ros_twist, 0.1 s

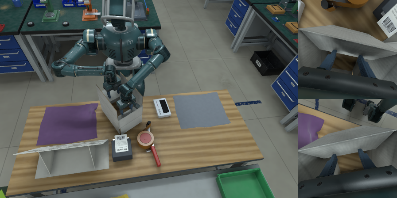R 378 -62 162, 4 1 -100, -57 82 -1, 60. L 515 21 160, -5 -3 -100, 56 -83 0, 60. Base. Camera 1208 51 1167, -61 10 -79, 9 99 5

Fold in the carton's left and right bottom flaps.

right_twist: {linear: {x: 0.017, y: 0.014, z: 0.029}, angular: {x: 0.00, y: 0.00, z: 0.00}}
right_gripper: {position: 0.060}
left_twist: {linear: {x: -0.018, y: -0.011, z: 0.032}, angular: {x: 0.00, y: 0.00, z: 0.00}}
left_gripper: {position: 0.060}
cmd_vel: {linear: {x: 0.000, y: 0.000}, angular: {z: 0.00}}
